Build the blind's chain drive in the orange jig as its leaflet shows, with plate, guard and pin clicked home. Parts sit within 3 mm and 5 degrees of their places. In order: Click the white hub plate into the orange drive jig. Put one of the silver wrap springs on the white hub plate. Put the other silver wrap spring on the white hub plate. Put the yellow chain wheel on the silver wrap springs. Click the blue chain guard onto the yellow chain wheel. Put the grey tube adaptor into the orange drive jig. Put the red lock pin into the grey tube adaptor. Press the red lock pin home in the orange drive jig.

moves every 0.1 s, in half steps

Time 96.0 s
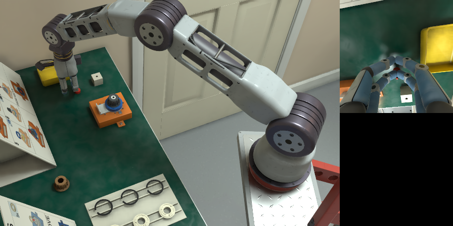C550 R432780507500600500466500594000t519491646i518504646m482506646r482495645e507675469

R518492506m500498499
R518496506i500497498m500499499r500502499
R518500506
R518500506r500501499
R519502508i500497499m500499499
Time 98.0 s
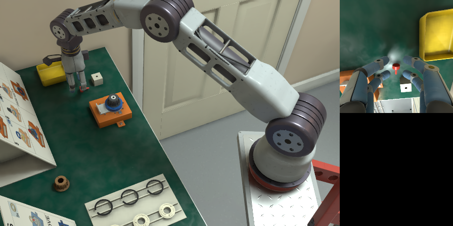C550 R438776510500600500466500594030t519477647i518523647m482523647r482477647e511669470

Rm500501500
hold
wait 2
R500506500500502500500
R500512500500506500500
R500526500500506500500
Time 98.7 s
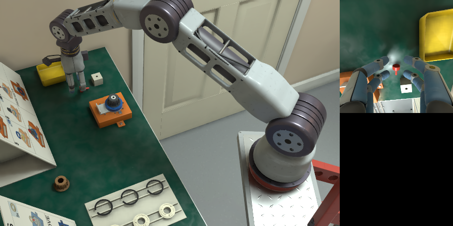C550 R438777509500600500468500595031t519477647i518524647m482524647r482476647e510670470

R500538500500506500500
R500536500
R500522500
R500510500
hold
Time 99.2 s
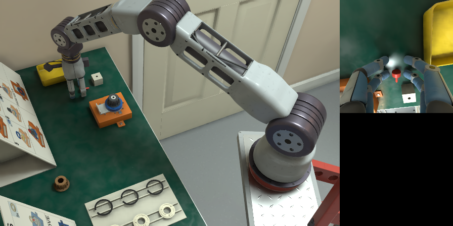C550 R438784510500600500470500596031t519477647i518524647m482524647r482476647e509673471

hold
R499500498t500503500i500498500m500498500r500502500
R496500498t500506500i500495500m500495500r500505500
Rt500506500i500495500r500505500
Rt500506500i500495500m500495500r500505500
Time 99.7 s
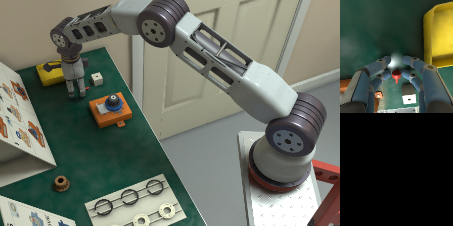C550 R437784509500600500470500596021t519483647i518520647m482519647r482480647e509674470

Rt500506500i500495500m500495500r500505500
Rt500506500i500495500m500495500r500505500
Rt500506500i500495500m500499500r500501500
Rt500506500i500494500
R500500500t500506499i500494499m500500499r500500499
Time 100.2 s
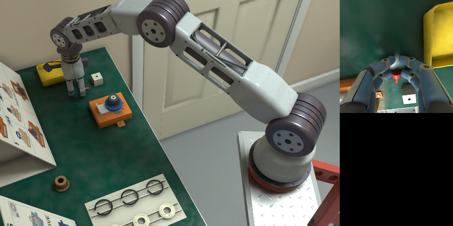C550 R437784509500600500470500596004t519492647i518512647m482518647r482482647e509674470

Rt500505499i500494499
Ri500495500
Ri500496500
Rt500501500i500495500
Rt500504498i500495497m500495498r500505498
R500498500t500504498
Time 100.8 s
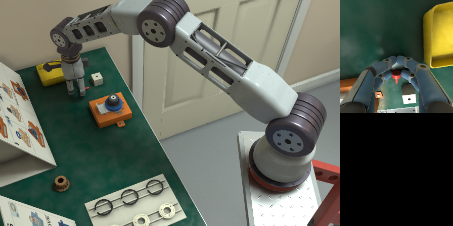C550 R437784509500600500470500596000t519495647i518507647m482517646r482483646e509674470

R503492498i500495497m500495498r500506498
R506480495i500495498m500495499r500505499
R517460486
R531444478500498500500
R544436468498498507500
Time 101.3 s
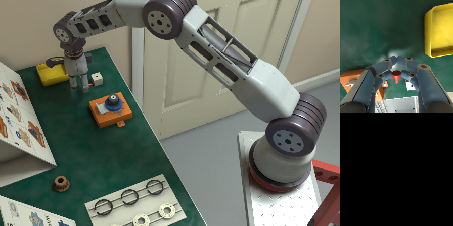C550 R442775506499600500470500595000t519495646i518508646m482517646r482483646e512665468

R551440465496496514500
R551446467492498522500
R546456471489498532500
R539466479487498538500
R536470484486498540500i500496499
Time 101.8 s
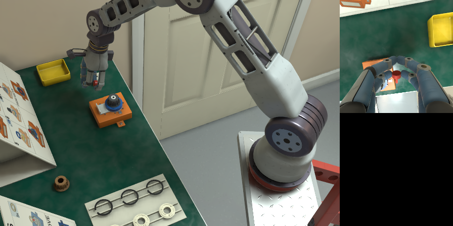C550 R453763498473596492468499595000t519495646i518508646m482517646r482483646e528643465

R533478487484500538500
R530478486486500537500i500496498
R527482486487498536500
R528482488487498536500t500503499
R528484488487500538500
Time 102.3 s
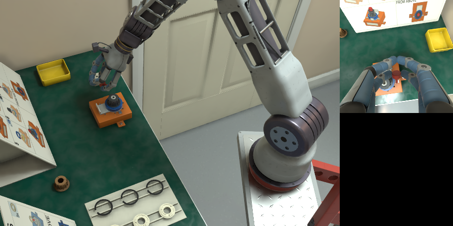C550 R460757495445581480467500594000t519495646i518508646m482517646r482483646e540635468

R530484486485500542500
R530484486485500545500
R531486488485500548500
R530490489485500548500
R527494492483498549500t500502499
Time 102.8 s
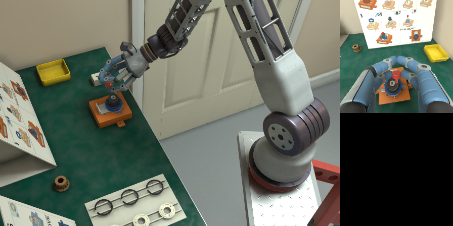C550 R467753491418549472467500594000t519495646i518508646m482517646r482483646e546636477

R524498491483498549500
R521504494483500549500
R519508495483500546500
R516512498484500544500
R510514497487498536500
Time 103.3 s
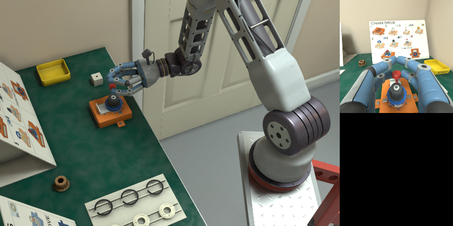C550 R472753490406509468467500595000t519495646i518508646m482517646r482483646e544653493

R506516498491498525500
R503514498496500514500
R502512499
hold
hold
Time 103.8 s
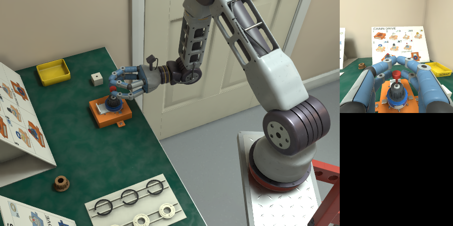C550 R473755490406500467467500594000t519495646i518508646m482517646r482483646e541662499

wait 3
R500502500
R500504500
R497506500
R499508498
R500514500i500497499
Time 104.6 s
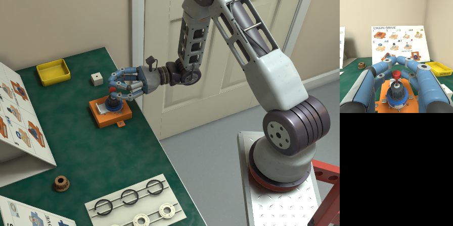C550 R472757490406500467467500594000t519495646i518508646m482517646r482483646e541664499

R500518500
R500516500
R500510500
hold
R500502500
hold
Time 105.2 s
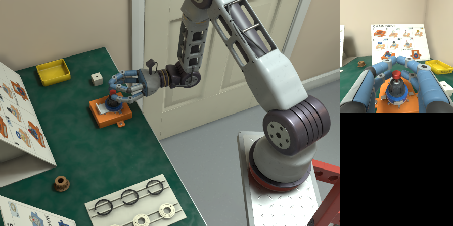C550 R472760490406500467467500594000t519495646i518508646m482517646r482483646e540666500

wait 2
Rt500500499i500498499m500496499r500504499
Rt500492500i500505500m500499500r500501500
Rt500485500i500512500m500503500r500497500
Rt500484500i500514500m500504500r500496500
Rt500490500m500504500r500496500
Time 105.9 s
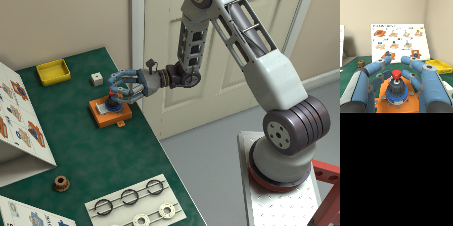C550 R472760490406500467467500594024t519479646i518520646m482520646r482480646e540667500

Rm500502500
R500496500r500499500
R500488500i500500501
R500482500t500501500
R500478500i500499500
